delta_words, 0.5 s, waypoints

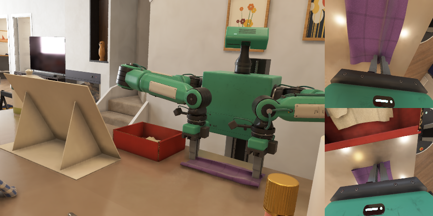R 132 352 908, 0 100 0, 58 0 81, 9. L 316 352 785, 0 100 0, 59 0 81, 11. Base. Camera 1286, 1 20 98, 100 -6 0

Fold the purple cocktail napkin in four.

R right 4 down 1 away 6 tipaway 0 open 14 L right 4 down 2 away 5 tipaway 0 open 12 B500500500
